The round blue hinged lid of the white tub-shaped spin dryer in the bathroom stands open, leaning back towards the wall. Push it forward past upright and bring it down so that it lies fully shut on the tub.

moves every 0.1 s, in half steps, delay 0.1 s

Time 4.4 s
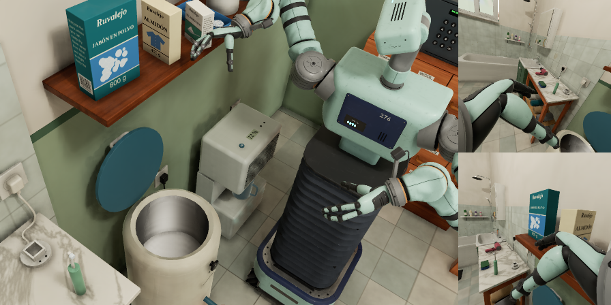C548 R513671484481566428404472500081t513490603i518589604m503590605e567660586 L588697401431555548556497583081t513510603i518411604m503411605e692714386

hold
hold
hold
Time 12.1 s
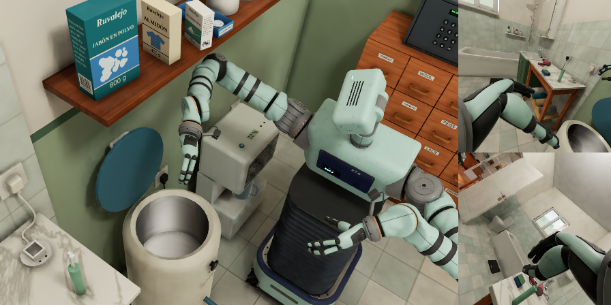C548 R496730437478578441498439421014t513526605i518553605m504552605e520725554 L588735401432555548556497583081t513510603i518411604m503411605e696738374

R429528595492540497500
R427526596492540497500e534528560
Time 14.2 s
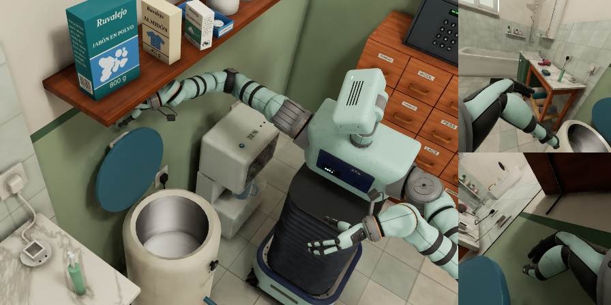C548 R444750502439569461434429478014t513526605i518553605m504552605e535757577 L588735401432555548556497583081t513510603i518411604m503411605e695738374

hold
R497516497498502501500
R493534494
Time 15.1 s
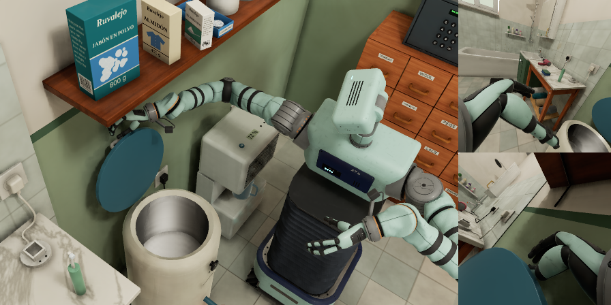C548 R444759497440568458431430484015t512526605i518554605m503553605e533767572 L588735401432555548556497583081t513510603i518411604m503411605e695738374

R556496455481510488500t501494500i500504500m500504500e493540475
R564502450481512490500t501495500i500502500m500502500e493546471
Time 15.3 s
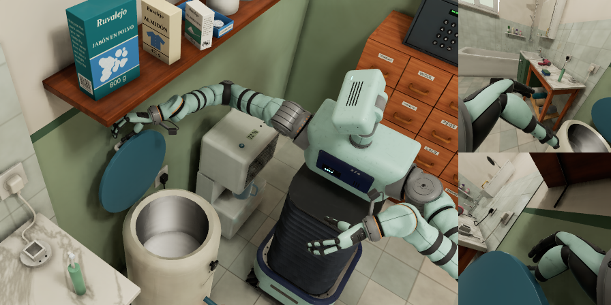C548 R449758492442568455427432492018t512524604i518555605m503555605e532772570 L588735401431555548556497583081t513510603i518411604m503411605e695738374

R572516443487512494500t501492500i500505500m500505500e490548463
R575528439492510497500t501495500i500502500m500502500e491548459
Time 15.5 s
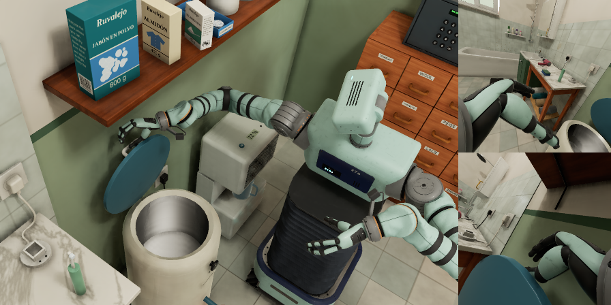C548 R454759488442567453425434499023t512521604i518557605m503557605e532774568 L588735401431555548556497583081t513510603i518411604m503411605e695738374

R576538441496508500500t501493500i500504500m500504500e494552457
R577546445501508502500e499556453
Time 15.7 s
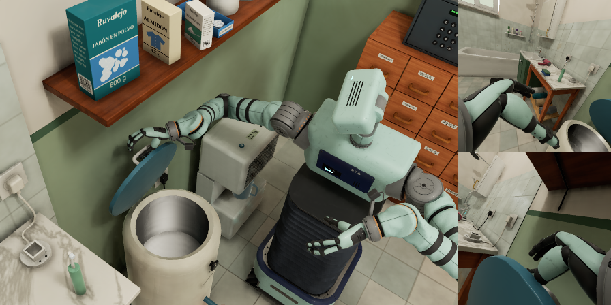C548 R465763479441566454424435505029t513517604i518559605m503559605e531783562 L588735401432555548556497583081t513510603i518411604m503411605e695738374

R580548446504508505500e503560445
R581546448505510507500e506560438
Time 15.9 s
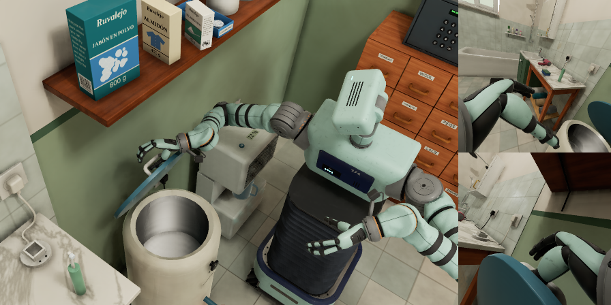C548 R471768475439565456425434507034t513515605i518561605m503561605e531786559 L588735401432555548556497583081t513510603i518411604m503411605e695738374

R577550449507510506500t499500500e512560436
R573556451507508506500e520558439
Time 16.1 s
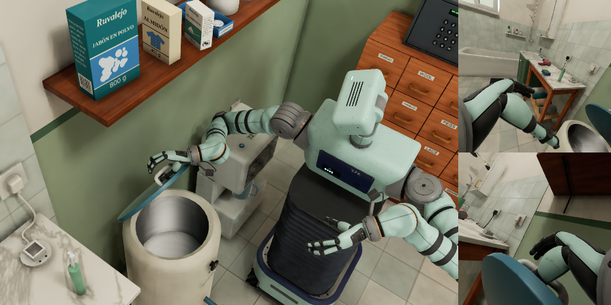C548 R480773469435564459427432509036t514513604i518561605m503561605e532793552 L588735401432555548556497583081t513510603i518411604m503411605e695738374

R566562455507508508500t499503500e526554445
R559566458509510507500e530548450
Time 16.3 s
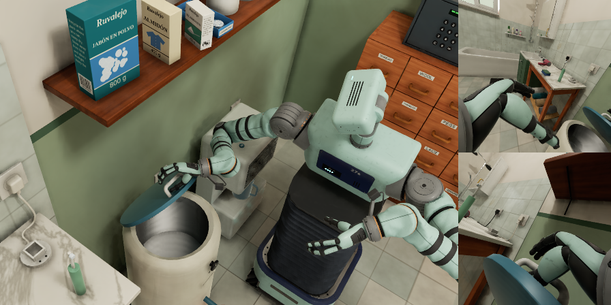C548 R490781462431563464430429510035t513514604i518561605m503561605e537803543 L588735401432555548556497583081t513510603i518411604m503411605e695738374

R554570462508510505500t500503500e534542455
R552574467507510506500e537538462
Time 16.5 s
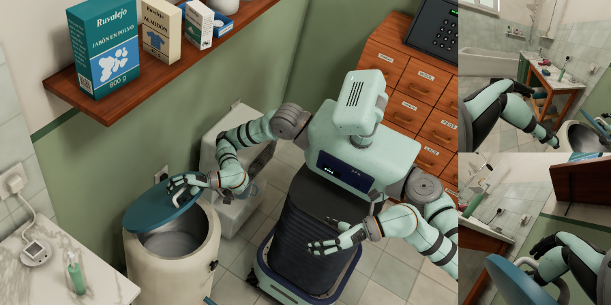C548 R496789458428562469433427510033t513516605i518561605m503561605e540808538 L588735401431555548556497583081t513510603i518411604m503411605e695738374

R545578472507510506500e538536466
R539580474506510504500e539532468
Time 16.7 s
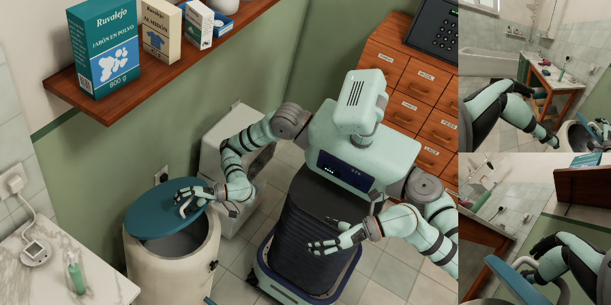C548 R500795455426561473435425511033t513516605i518561605m503561605e543810536 L588735401431555548556497583081t513510603i518411604m503411605e695738374

R531578480503510503500e538528471
R524572484501510504500e535522474
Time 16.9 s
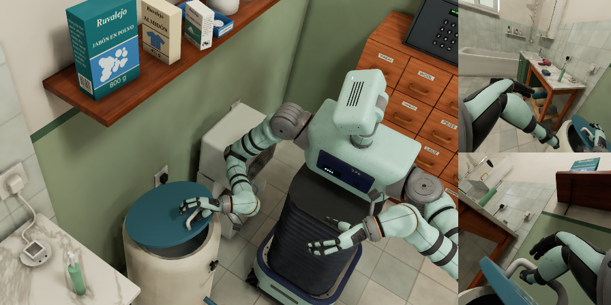C548 R504804452423560477437423512032t513517605i518561605m503561605e547813533 L588735401431555548556497583081t513510603i518411604m503411605e695738374

R519564488501510502500e532518477
R514554492500508500500e527514481
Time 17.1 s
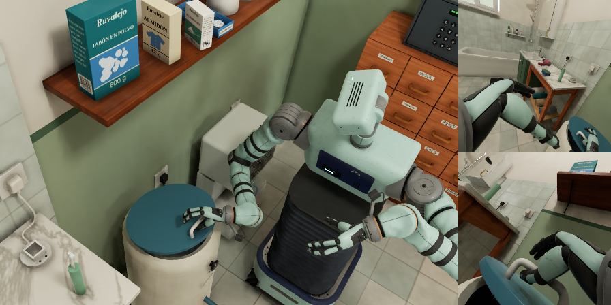C548 R507813450421558481439422514032t513517605i518561605m503561605e551816530 L588735401431555548556497583081t513510603i518411604m503411605e695738374

R509540496499506498500e518510487
R506528498499504498500
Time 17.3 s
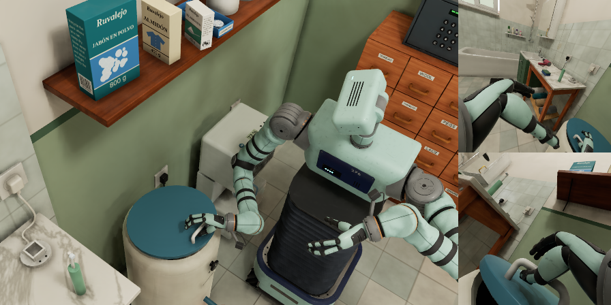C548 R509821449420558484440422517032t513517605i518561605m503561605e555818527 L588735401431555548556497583081t513510603i518411604m503411605e695738374

R504520499
R503514501500502500500
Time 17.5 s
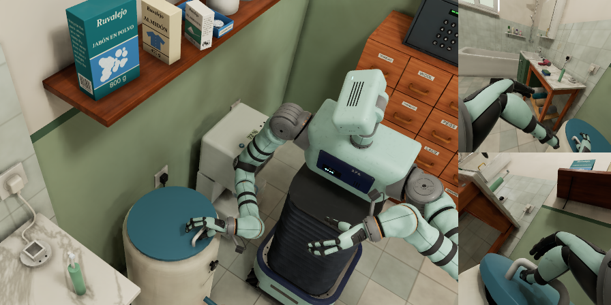C548 R509824449420558485440422518032t513517605i518561605m503561605e557819527 L588735401431555548556497583081t513510603i518411604m503411605e695738374

R501508502
R501508502500502500500
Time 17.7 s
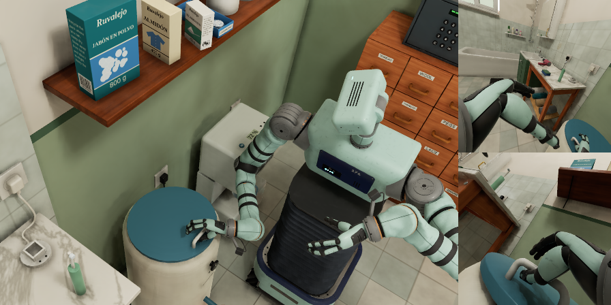C548 R509825449420558485440422518032t513517605i518561605m503561605e557819526 L588735401431555548556497583081t513510603i518411604m503411605e695738374

R503508501t500501500
R503506501497502499500
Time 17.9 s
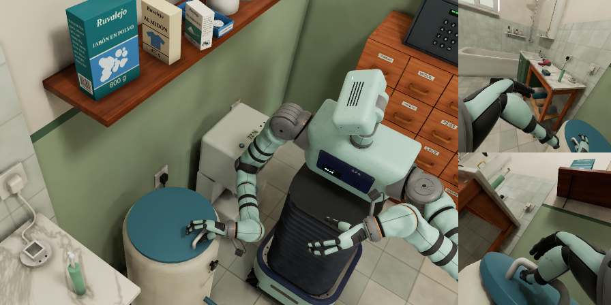C548 R509826449420558486440422519032t513517605i518561605m503561605e558819526 L588735401431555548556497583081t513510603i518411604m503411605e695738374

R501506502
R501506502
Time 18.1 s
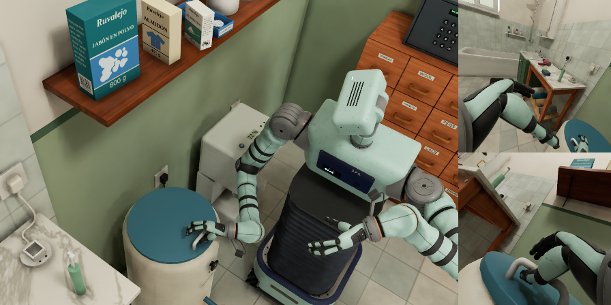C548 R510827449420558486440422520032t513517605i518561605m503561605e559819526 L588735401431555548556497583081t513510603i518411604m503411605e695738374

R500506500
R500506500
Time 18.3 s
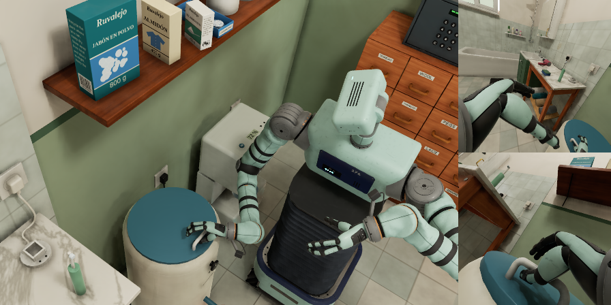C548 R510828449420558486440422520032t513517605i518561605m503561605e559820526 L588735401431555548556497583081t513510603i518411604m503411605e695738374

R501504502
hold
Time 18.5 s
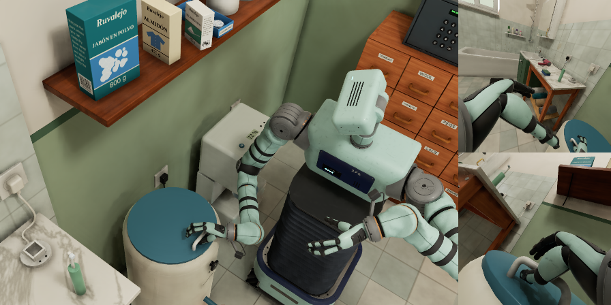C548 R510829449420558486440422520032t513517605i518561605m503561605e559820525 L588735401431555548556497583081t513510603i518411604m503411605e695738374

hold
hold
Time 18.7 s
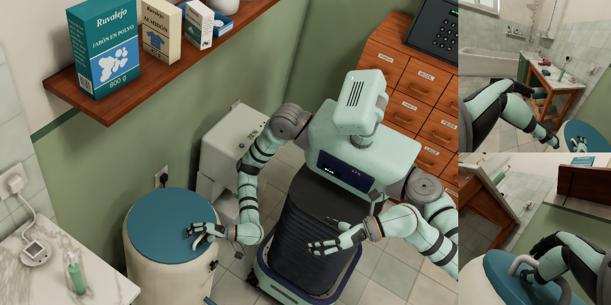C548 R510830449420558486440422520032t513517605i518561605m503561605e559820526 L588735401431555548556497583081t513510603i518411604m503411605e695738374

hold
hold
R499498503
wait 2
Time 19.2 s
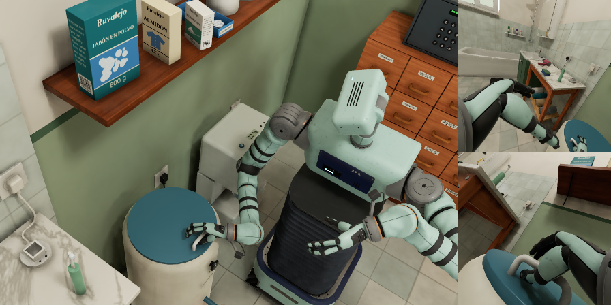C548 R509830449420558486440422520032t513517605i518561605m503561605e559820526 L588735401431555548556497583081t513510603i518411604m503411605e695738374

hold
R511492500
R523488498t500497500i500503500m500503500
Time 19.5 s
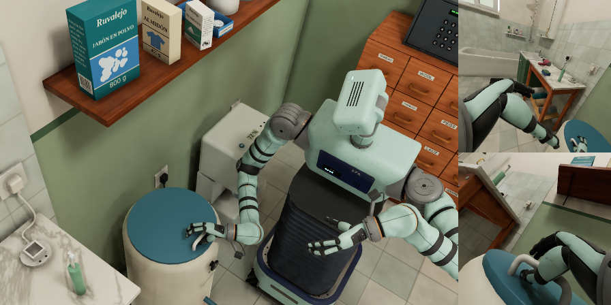C548 R509830449420558486440422520032t513517605i518561605m503561605e559820526 L588735401431555548556497583081t513510603i518411604m503411605e695738374

R533480496t500496500
R541470495t500498500i500502500
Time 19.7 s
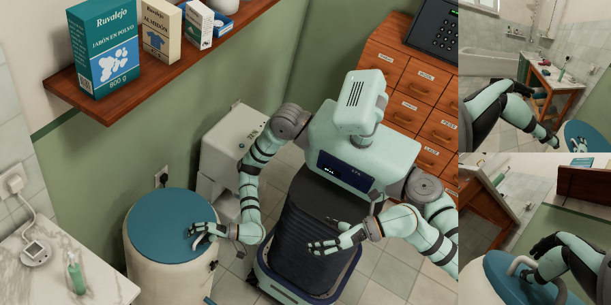C548 R513828449420558486440423520034t513516605i518563605m503563606e562820525 L588735401431555548556497583081t513510603i518411604m503411605e695738374

R549452499t500493500i500506500m500506500e515504490
R551434504t500489500i500511500m500511500e514504491
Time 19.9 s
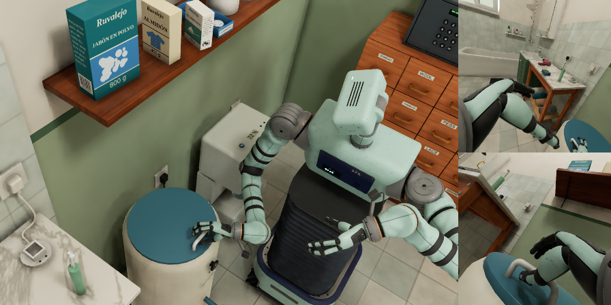C548 R518824448420559486440423520037t513515605i518564605m503564606e564821525 L588735401431554548556497583081t513510603i518411604m503411605e695738374

R549422511t500484500i500516500m500516500e514504491
R548416518t500484500i500517500m500517500e513504489
